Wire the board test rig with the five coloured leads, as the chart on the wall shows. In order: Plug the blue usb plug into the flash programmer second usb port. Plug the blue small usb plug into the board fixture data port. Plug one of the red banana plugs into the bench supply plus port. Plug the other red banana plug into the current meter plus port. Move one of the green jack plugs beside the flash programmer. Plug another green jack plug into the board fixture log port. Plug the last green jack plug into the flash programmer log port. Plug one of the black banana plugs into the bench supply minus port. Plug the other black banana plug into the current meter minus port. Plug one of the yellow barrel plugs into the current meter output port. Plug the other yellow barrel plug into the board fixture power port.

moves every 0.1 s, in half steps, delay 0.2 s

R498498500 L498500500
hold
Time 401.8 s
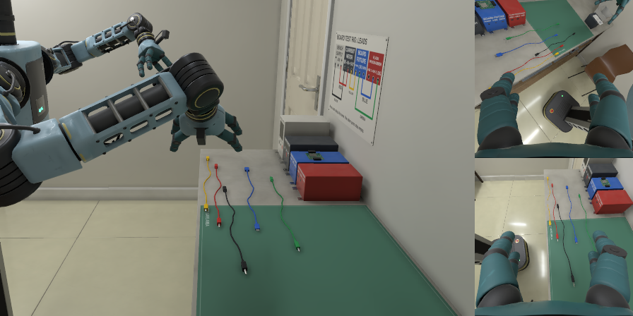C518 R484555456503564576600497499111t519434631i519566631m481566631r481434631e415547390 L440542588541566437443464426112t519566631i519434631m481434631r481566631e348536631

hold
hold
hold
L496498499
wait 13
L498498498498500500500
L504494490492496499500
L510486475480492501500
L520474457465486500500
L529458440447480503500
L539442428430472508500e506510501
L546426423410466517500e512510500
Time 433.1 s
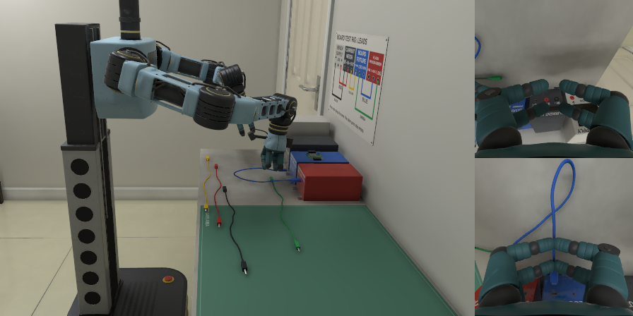C518 R529613562486599499493500600000t519495609i519506608m481506609r481495609e485549506 L513594603531594513492489599012t519514609i519486609m481486609r481514609e480551670

R498498502
L498500502
hold
R496498502
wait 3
R512500500500498500500
R522500498500496500500
R522498498
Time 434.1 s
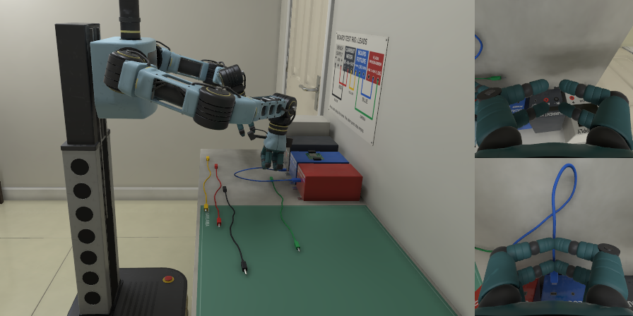C518 R529613562486599499493500600000t519495609i519506608m481506609r481495609e485549506 L513594604531594513492489599012t519514609i519486609m481486609r481514609e480551671

hold
R504498500500498500500
hold
hold
hold
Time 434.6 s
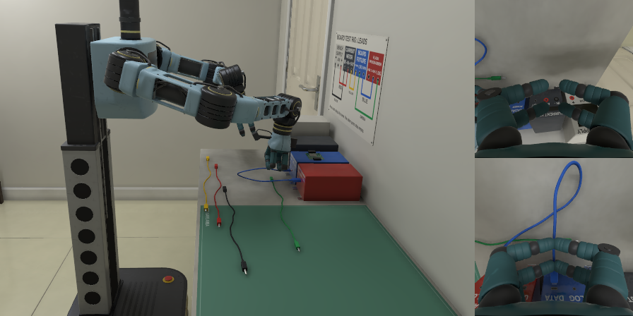C518 R532613562486599499491500600000t519495609i519506608m481506609r481495609e486549509 L513594604531594513492489599012t519514609i519486609m481486609r481514609e480551671

R506498502
R514498502500500498500
R520496502
R520496502
R520496502
R522496502
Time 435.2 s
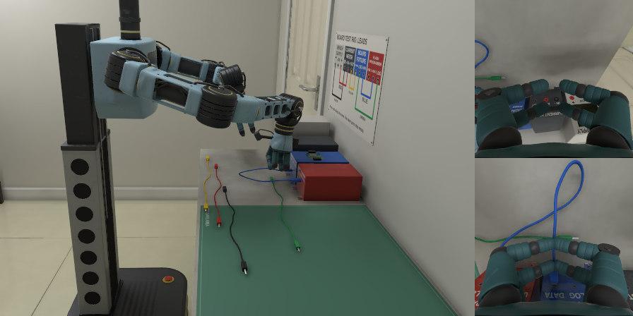C518 R534613562486599499491500600000t519495609i519506608m481505609r481495609e487549510 L513594604531594513492489599012t519514609i519486609m481486609r481514609e480551671

L500500502
R516498502
hold
hold
Rr500518481
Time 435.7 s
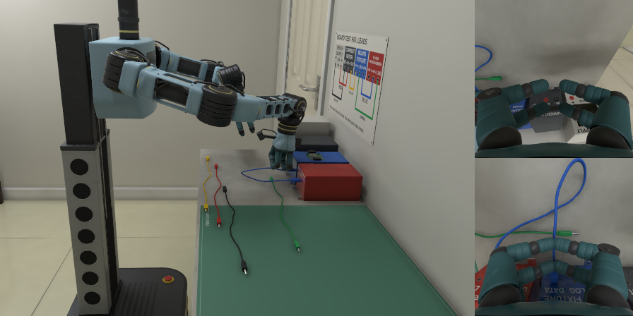C518 R536613562486599498491500600000t519495609i519506608m481506609r481495609e488549512 L513594604531594513492489599012t519514609i519486609m481486609r481514609e480551671

hold
hold
R504496500
R496496500
R494496500
hold
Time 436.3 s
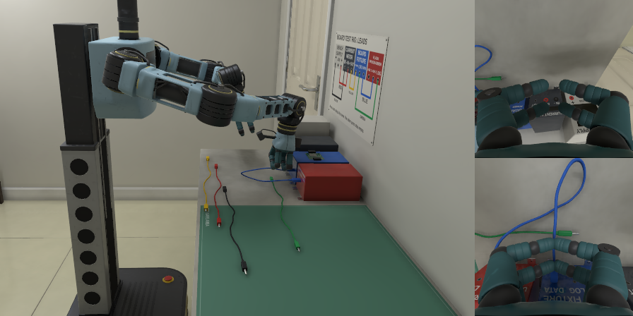C518 R536613562487599498491500600000t519495609i519506608m481506609r481495609e488549512 L513594604531594513492489599012t519514609i519486609m481486609r481514609e480551671

hold
hold
hold
R496498500
Rr500518482
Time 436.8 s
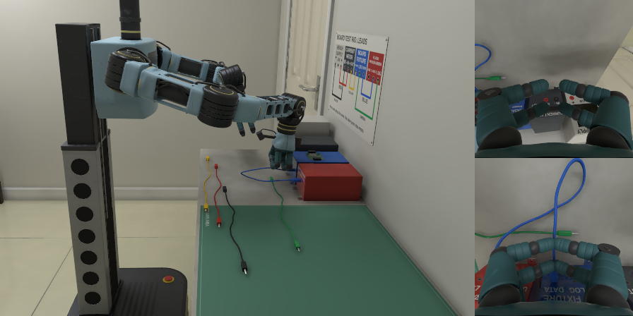C518 R536612562487599499491500600000t519495609i519506608m481506609r481495609e487549511 L513594604531594513492489599012t519514609i519486609m481486609r481514609e480551671

Rt500508492i500487487m500487487r500513487
Rt500499498i500498496m500498496r500501496
Rt500492500i500507500m500507500r500492500
Rt500491501i500509501m500509501r500491501
Rm500509502r500491502
Rt500497501i500504501m500504501r500496501
hold
